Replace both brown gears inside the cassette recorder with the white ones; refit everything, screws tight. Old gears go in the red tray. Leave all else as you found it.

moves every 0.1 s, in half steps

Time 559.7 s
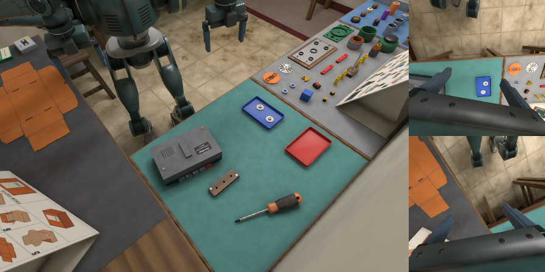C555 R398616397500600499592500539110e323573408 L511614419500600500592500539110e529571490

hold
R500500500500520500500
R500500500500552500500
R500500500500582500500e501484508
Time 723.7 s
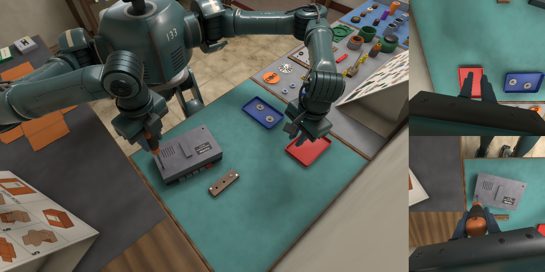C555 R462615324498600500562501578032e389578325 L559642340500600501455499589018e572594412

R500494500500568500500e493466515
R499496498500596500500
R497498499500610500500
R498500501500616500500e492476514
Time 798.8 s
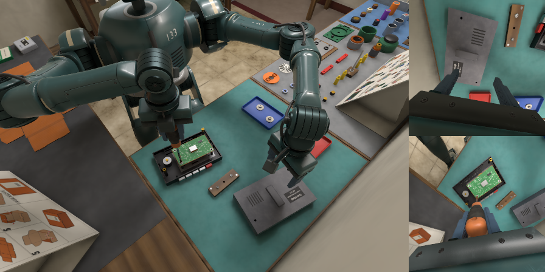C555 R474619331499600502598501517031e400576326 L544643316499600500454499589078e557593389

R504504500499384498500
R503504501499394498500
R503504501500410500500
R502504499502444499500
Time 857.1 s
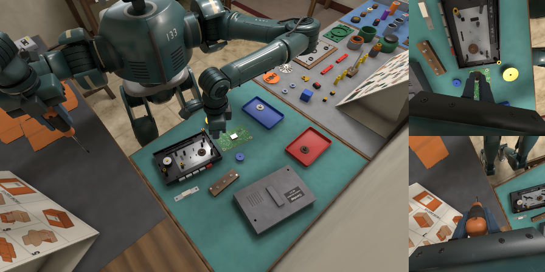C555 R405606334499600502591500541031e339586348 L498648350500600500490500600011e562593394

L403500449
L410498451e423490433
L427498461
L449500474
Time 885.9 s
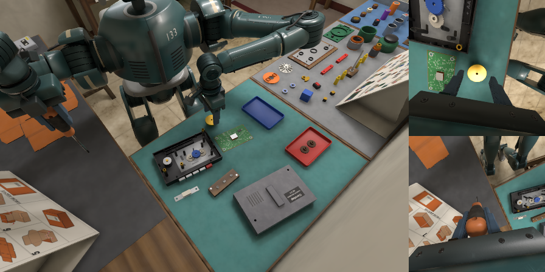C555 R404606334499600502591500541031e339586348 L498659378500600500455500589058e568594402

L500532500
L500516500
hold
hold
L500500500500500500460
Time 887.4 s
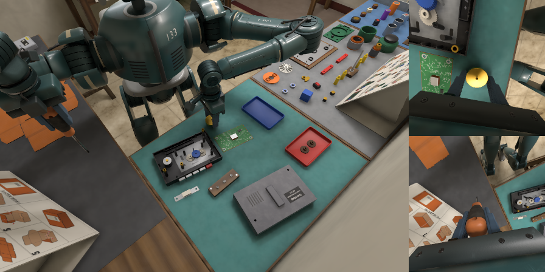C555 R404607334499600502591500541031e339586348 L498663378500600500455500589047e568597402

L500480500
L500456500
L499434498
L497426493
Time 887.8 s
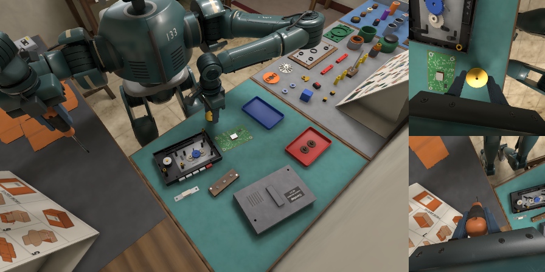C555 R405607334499600502591500541031e339586348 L498655377500600500455500589047e568592403

L486436475
L476456454e468468467
L462480429
L453494411
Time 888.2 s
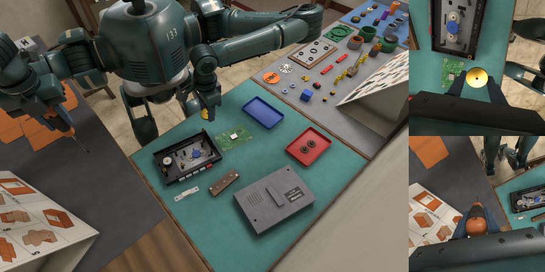C555 R405607334499600502591500541031e339586348 L493645369500600500455500589047e562586397

L448500404
L450500408
L459500426
L472502449
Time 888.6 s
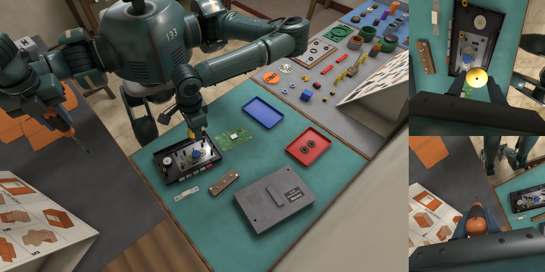C555 R404607334499600502591500541031e339586348 L483645350500600501455500589047e550587384

L487502473
hold
hold
L500500500
L500502500
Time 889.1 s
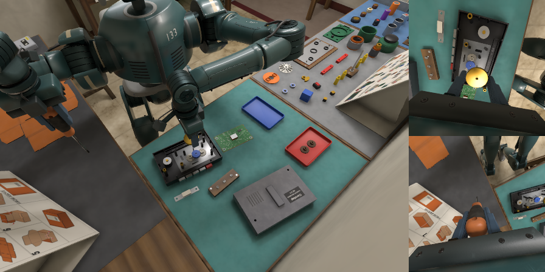C555 R405607334499600502591500541031e339586348 L482646347500600500455500589047e548587382

L500516500
L500534500
L500540500
L498536501
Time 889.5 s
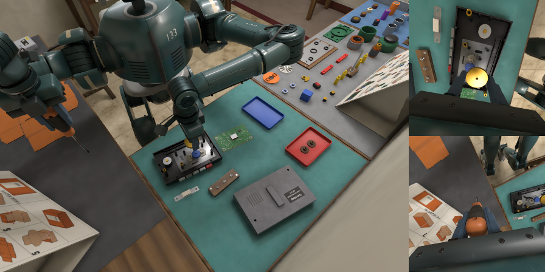C555 R405607334499600502591500541031e339586348 L482651346500600500455500589047e548590381

L499522503
hold
hold
hold
L501506497
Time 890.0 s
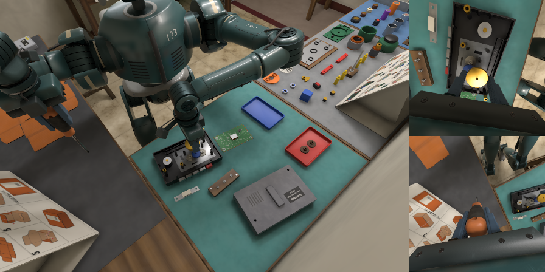C555 R405607334499600502591500541031e339586348 L482654347500600500455500589047e548592381

L501514497
L500520500
L499522503
L500522500
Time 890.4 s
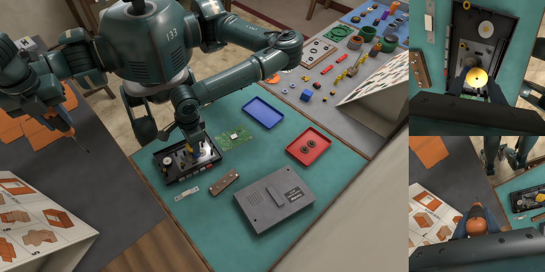C555 R404607334499600502591500541031e339586348 L482658347500600500455500589047e548594380

L500520500
hold
L500504500
hold
hold
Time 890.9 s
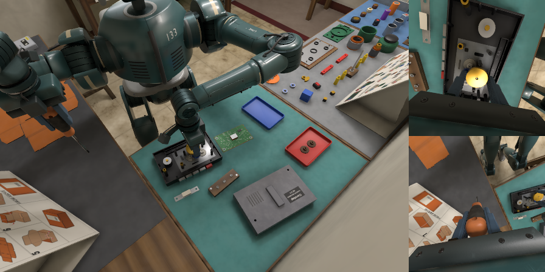C555 R404607334499600502591500541031e339586348 L482661347500600500455500589047e548595380

L500500500500500500511
hold
hold
hold
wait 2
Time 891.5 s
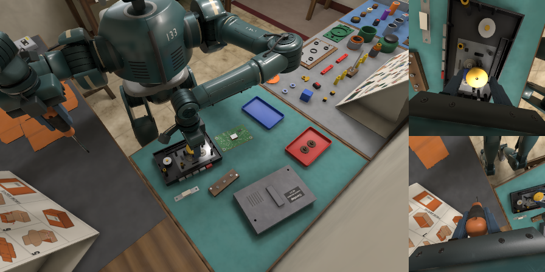C555 R405607334499600502591500541031e339586348 L482661347500600500455500589058e548595380

L500478500
L499458498500500500466
L499446492e495468504
L498454479e489470500
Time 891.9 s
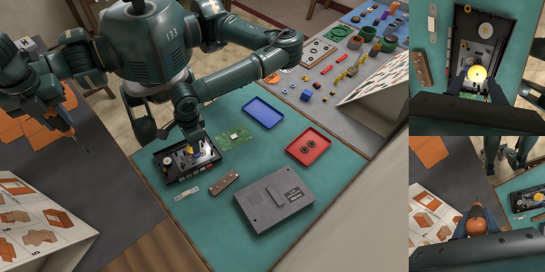C555 R405607334499600502591500541031e339586348 L482654346500600500455500589046e548591381

L495468453
L489486427
L486498409
L486502401
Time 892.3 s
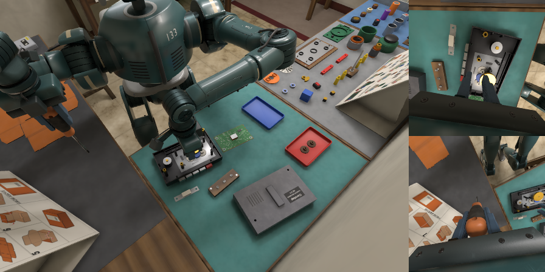C555 R405607334499600502591500541031e339586348 L480649332500600500455500589024e540590376

L487502400
L486502402
L490502423
L493502447
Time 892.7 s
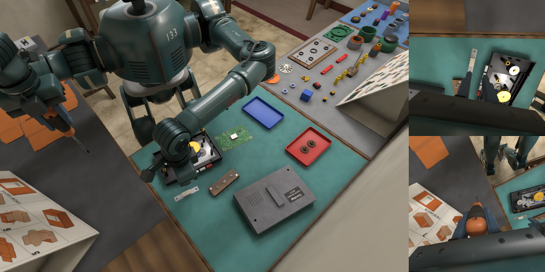C555 R404607334499600502591500541031e339586348 L478650313500600501455499589024e527593369

L498500473
hold
hold
L500500500
L499504498
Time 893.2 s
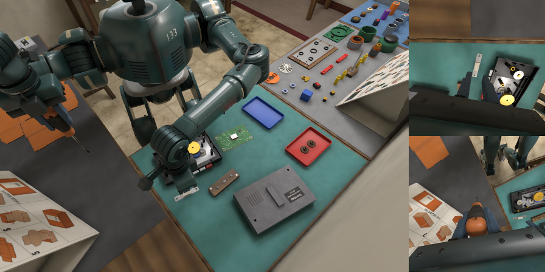C555 R405607334499600502591500541031e339586348 L477650310500600500455500589024e525594368

L499522498
L499544498
L499562498
L499566498
